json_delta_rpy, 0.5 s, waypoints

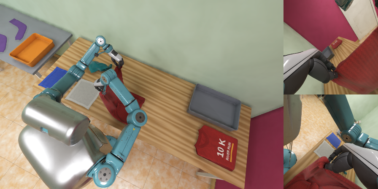R 333 165 412, 5 -16 -99, -30 94 -17, 0, tips 16 42 124, 21 59 124, 2 52 126. L 557 240 413, 5 -17 -98, -31 93 -18, 1, tips 16 -31 124, 21 -47 125, 3 -46 125. Base. Camera 137 -285 1296, 37 25 -90, 68 -73 8

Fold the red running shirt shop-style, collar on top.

{"right": {"position": {"x": 0.5, "y": -0.9, "z": 0.3}, "rotation": {"roll": 0.1, "pitch": 0.0, "yaw": 0.0}, "thumb": {"thumb_x": 2.7, "thumb_y": 27.4, "thumb_z": -13.3}, "index": {"index_x": -0.5, "index_y": -13.5, "index_z": -5.1}, "middle": {"middle_x": 2.3, "middle_y": -11.4, "middle_z": -5.8}}, "left": {"position": {"x": 0.8, "y": -1.0, "z": 0.3}, "rotation": {"roll": 0.1, "pitch": 0.0, "yaw": 0.0}, "grip": 0.00, "thumb": {"thumb_x": 2.7, "thumb_y": -30.0, "thumb_z": -12.0}, "index": {"index_x": -2.9, "index_y": 18.2, "index_z": -9.5}, "middle": {"middle_x": 1.7, "middle_y": 8.0, "middle_z": -5.6}}, "base": {"forward": 43.0, "left": -133.8, "turn_left": 0.0}}
